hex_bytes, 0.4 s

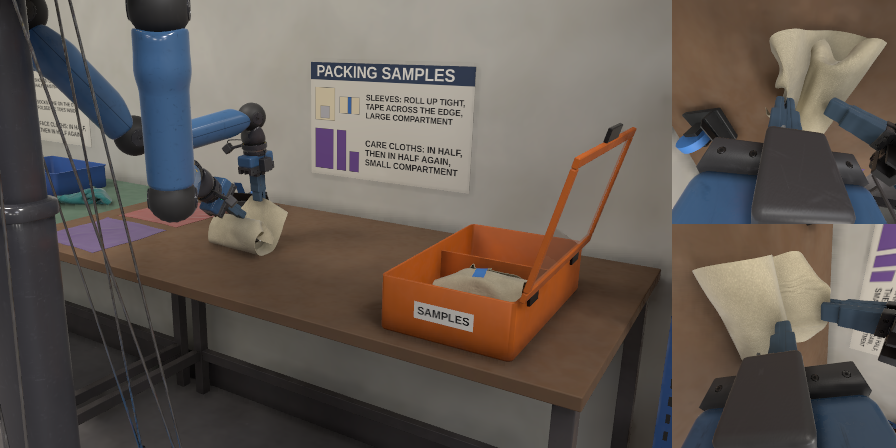R -260 464 1775, 47 61 64, 36 -79 49, 0. L -213 431 1840, 5 100 8, -58 9 -81, 2. Base. Camera 560, 0 27 96, 100 0 0

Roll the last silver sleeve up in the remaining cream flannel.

7FE8B68F9800800800FF37FA7358E57CF7FB7FFFB5800800800
